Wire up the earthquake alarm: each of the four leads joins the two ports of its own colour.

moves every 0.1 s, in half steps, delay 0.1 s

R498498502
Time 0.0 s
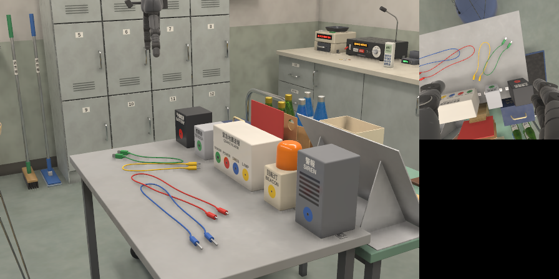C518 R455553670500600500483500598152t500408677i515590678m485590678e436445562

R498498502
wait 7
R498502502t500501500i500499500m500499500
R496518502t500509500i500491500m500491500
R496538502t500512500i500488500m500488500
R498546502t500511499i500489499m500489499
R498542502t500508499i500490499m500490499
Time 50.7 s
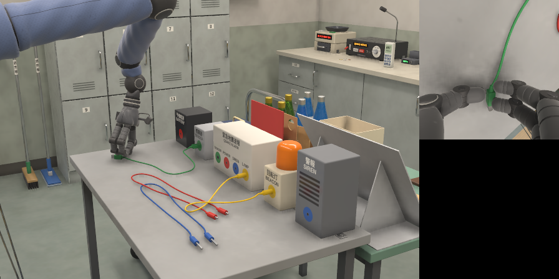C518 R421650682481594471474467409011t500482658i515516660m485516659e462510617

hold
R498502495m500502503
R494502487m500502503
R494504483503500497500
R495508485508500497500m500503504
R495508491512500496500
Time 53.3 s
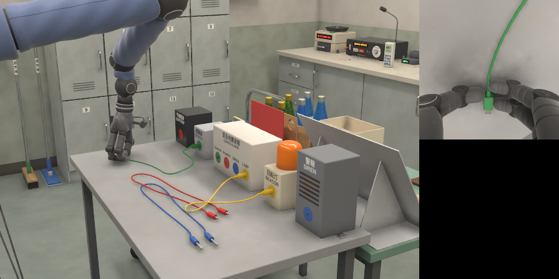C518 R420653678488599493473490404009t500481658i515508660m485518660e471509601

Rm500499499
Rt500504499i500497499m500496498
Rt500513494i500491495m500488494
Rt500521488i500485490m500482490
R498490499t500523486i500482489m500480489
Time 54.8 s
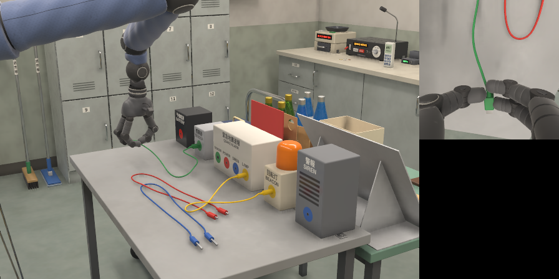C518 R438635668493599507417498444004t500484658i515504659m485517660e480503573

R557488465501562496500
R556492466501562498500e511510440
R558496463501564498500e509508439
R559498465501564498500e507512449
R557500465500562500500e507514451
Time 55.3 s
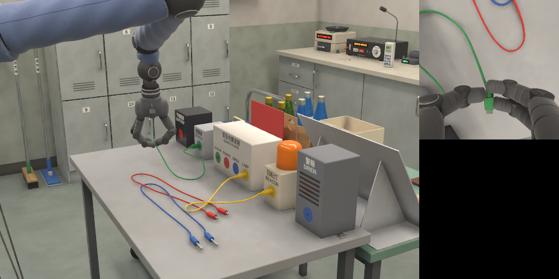C518 R453634658500599511400500498003t500484658i515504659m485517660e483505556

R559500465500562500500
R560502463498564499500
R560500463498564499500
R559502465501562498500e502512462
R559502465501562498500e502510462
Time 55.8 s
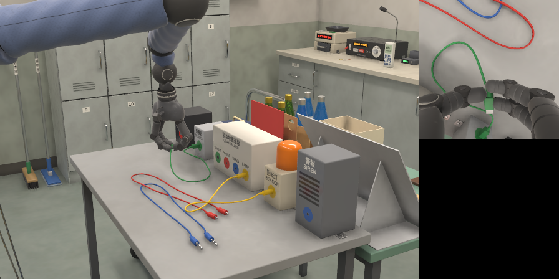C518 R470634649505599509415500553003t500484658i515504659m485517660e484508544

R560502463500562500500e502514468
R561508471498558499500
R564520480498550499500
R558528495499534497500
R546532508501516498500t500522485i500484489m500479489
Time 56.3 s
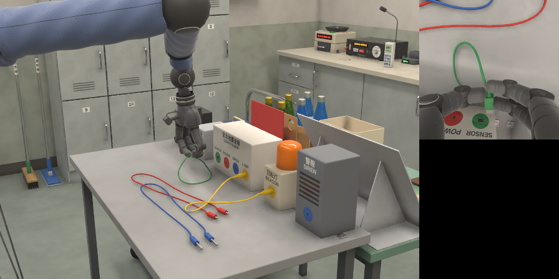C518 R487638641509599505452500588003t500484658i515504659m485517660e485512537

R527526513i500483489
hold
Rt500520487i500485490m500481490
Rt500517489i500487492m500483491
hold
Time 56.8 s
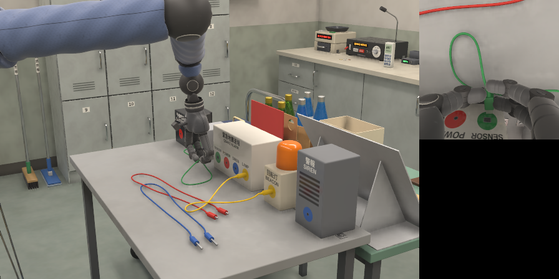C518 R492642643510599505455500589004t500484658i515504659m485517661e485516539

hold
R504498506500506500500
R510496508499514502500
R513494511499516502500e500502515
R511494511499512502500e500498511
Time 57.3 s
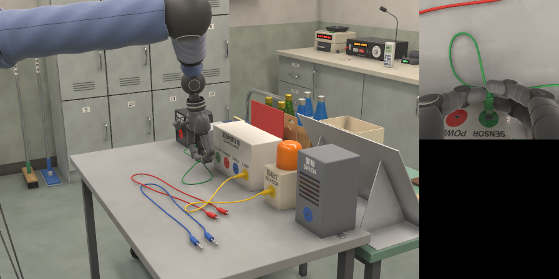C518 R494642644509600504461500592004t500484658i515504660m485516661e485516540

R510498508500506500500
R507502505
R507502505
R508498507
R506498507
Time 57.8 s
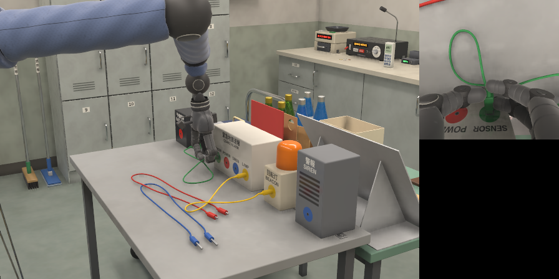C518 R496643645509600504464500593003t500484658i515504660m485516660e485516542

R503498503t500518489i500487491m500482491
Rt500520487i500485490m500481490
Rt500522485i500483488m500479488
Rt500523485i500482488m500478488
R503496503
R509496506500498500500i500483488
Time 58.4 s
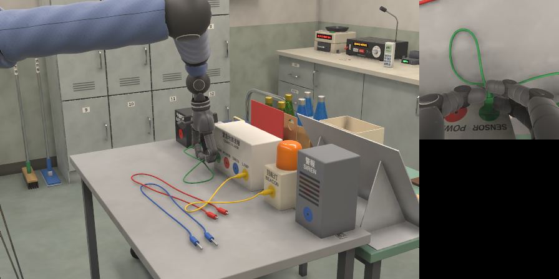C518 R497643646509600504464500593003t500485658i515503659m485516660e485517542

R514498508500496500500
R520498510500494500500
R522496511
R522496511
R520496510500498500500
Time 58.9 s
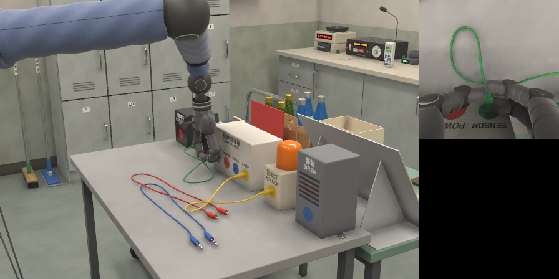C518 R498643646509600504461499592003t500484658i515503659m485516660e485517542

R514496508
R507496505
R503496503498500499500
hold
hold
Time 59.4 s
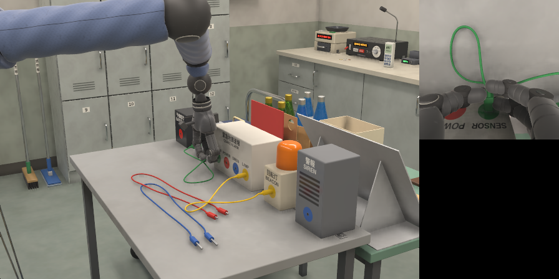C518 R498643646509599505461499592002t500484658i515503659m485516660e486517542

R509494506
hold
hold
R515496510
R523496513
R523496513
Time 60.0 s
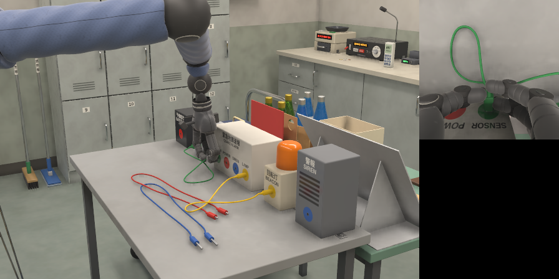C518 R498643646509600505461499592003t500484658i515503659m485516660e486517542

hold
R512496507
R502494501
R500494500
R499494502
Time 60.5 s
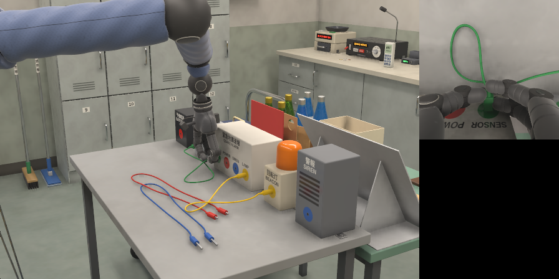C518 R498643647509599505461499592003t500484658i515503660m485516660e486518542

R501494503
R503494503
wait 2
R503494503t500521486i500486489m500481489
Rt500510493i500499495m500491494
Rt500496500i500514500m500503499
Rt500491502i500517500m500507500
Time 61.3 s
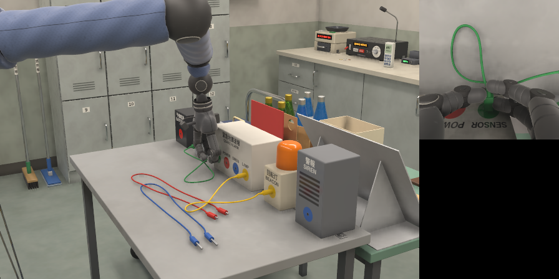C518 R499643646509599505461499592005t500484658i515506660m485516660e486518542

Rt500490502i500518501m500507501
Rt500492501i500511501m500506501
Rt500498499i500504500m500502500
Rt500501499
Ri500499500
hold
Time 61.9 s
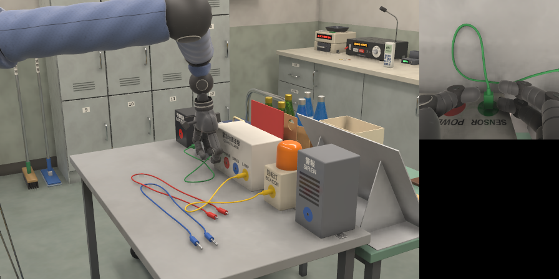C518 R499643647509600504461500592026t500475659i515524660m485524660e486517543

R492486499e499490497
R481466493
R467450476500504500500
R449448454502510501500
R452460425504526500500e493486413
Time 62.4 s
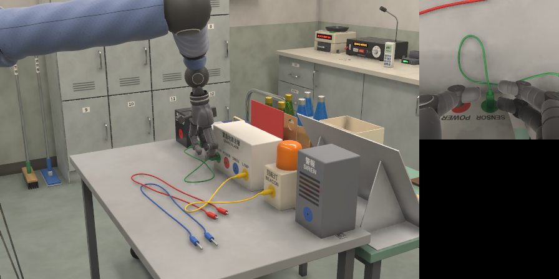C518 R495636643509599505463499593025t500475659i515523660m485524660e485513540

R476476398507544498500e489498386
R498488381510556497500e484514367
R506496376511562500500e477520362
R506498376511562500500e470518365
R506496377510562497500e464518369
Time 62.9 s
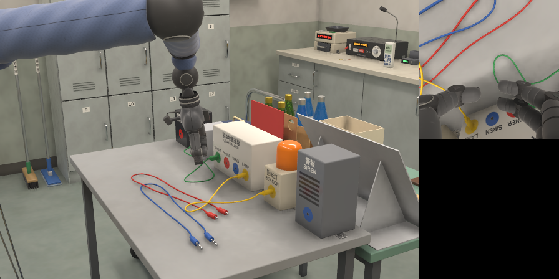C518 R491632615514599508506491599025t500475659i515523660m485524660e481513510

R508496378510562497500e457522371
R508494378510562497500e451522375
R508498378510560497500e445520379
R509498381510558497500
R507512391508550497500
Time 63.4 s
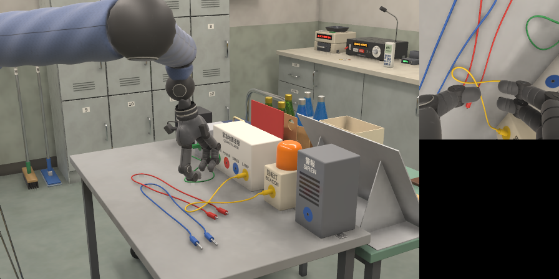C518 R494632583521597508557481580025t500475659i515523660m485524660e469517476

R505534407505538498500
R504546431503524499500
R503548454
R501536477e488514482
R499516491
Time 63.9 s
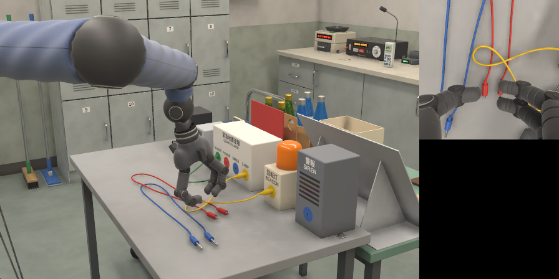C518 R496642564523597507574478563025t500475659i515523660m485524660e458525457

hold
hold
hold
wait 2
R497496503
hold
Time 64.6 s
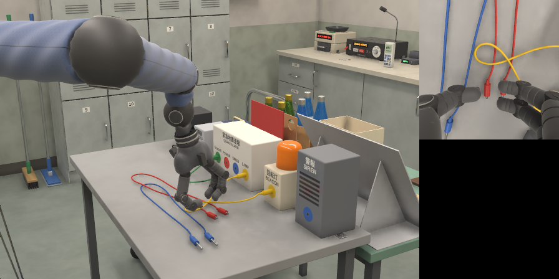C518 R496643563524597507574478563025t500475659i515523660m485524660e458525456

R497496503
hold
hold
R499514502
R501530503500498500500
R501534503
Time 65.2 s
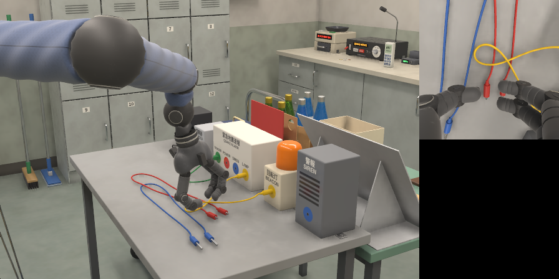C518 R496644563524597507574477563025t500475659i515523660m485524660e458526457

R503528503
R503524503
R503518503
R499510502
hold
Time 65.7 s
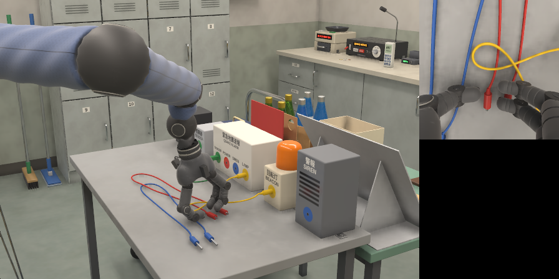C518 R497651564523597507574478564025t500475658i515523660m485524660e460529459

hold
hold
Rt500504501i500495500m500495500
R499504502
Rt500505500i500495500m500495500
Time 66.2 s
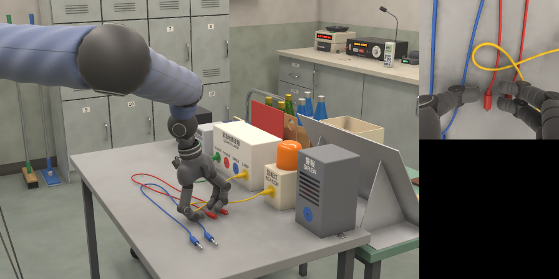C518 R497652564522597506574479564024t500476658i515522660m485523660e460529460

Rt500499500i500495500m500495500
Ri500495500m500495500
Ri500495500m500495500
Ri500495500m500495500
Ri500495500m500495500
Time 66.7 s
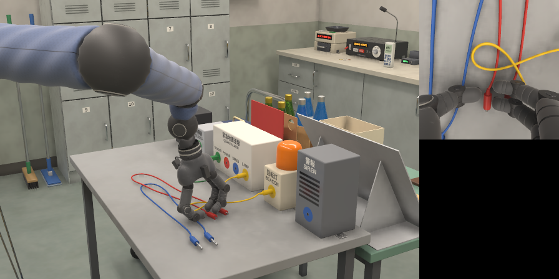C518 R497652564523597506574479564016t500476658i515514660m485515660e460529460

Ri500495500m500495500
Ri500495500m500498500
Ri500495500m500501500
Ri500495500
Rt500504500i500499499m500498499
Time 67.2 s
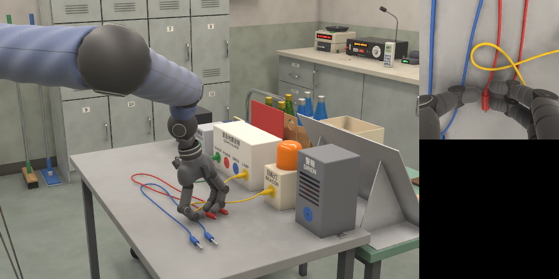C518 R497652564523597506573479564010t500476658i515507660m485510660e460529459

Rt500511497i500494496m500491496
Rt500519492i500488492m500485492
R499500502t500524486i500483488m500481488
R499488502t500524486i500483489m500481489
R497468501501500498500t500524485m500480488
